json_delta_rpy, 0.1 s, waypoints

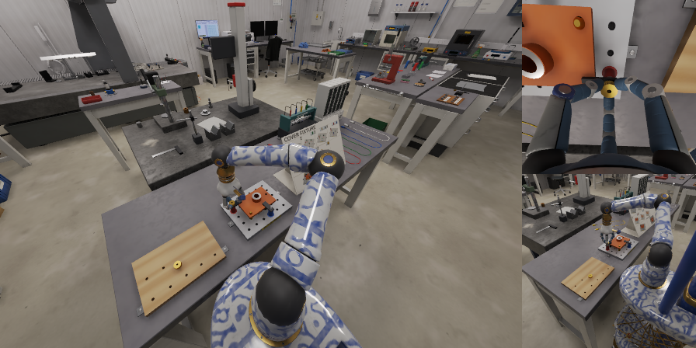R 449 -91 82, 0 -1 -100, 45 89 -1, 19, tips 0 -17 146, 16 8 145, -15 9 145. Base. Camera 4 100 685, 58 -45 -68, -62 -79 0

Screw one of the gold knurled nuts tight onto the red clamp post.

{"arm": {"position": {"x": 0.6, "y": 0.8, "z": -2.2}, "rotation": {"roll": 0.7, "pitch": -0.2, "yaw": -52.5}, "grip": 0.03, "thumb": {"thumb_x": 0.0, "thumb_y": 20.4, "thumb_z": -11.1}, "index": {"index_x": -24.2, "index_y": -11.9, "index_z": -14.8}, "middle": {"middle_x": 22.4, "middle_y": -14.0, "middle_z": -14.9}}, "base": {"forward": 0.2, "left": -0.4, "turn_left": 0.1}}
